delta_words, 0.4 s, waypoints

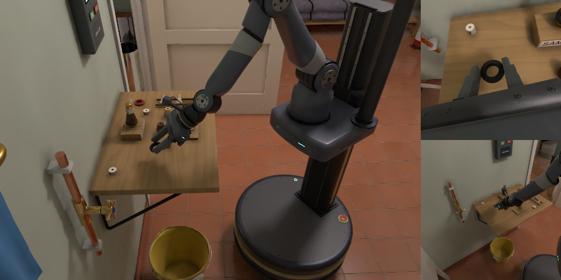R -178 718 827, -74 66 -10, -20 -8 98, 40. Base. Camera 783, 0 65 76, 100 1 0

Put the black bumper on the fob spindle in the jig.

R right 80 up 60 away 118 tipnear 7 ccw 19 tipleft 1 close 10 B500500500
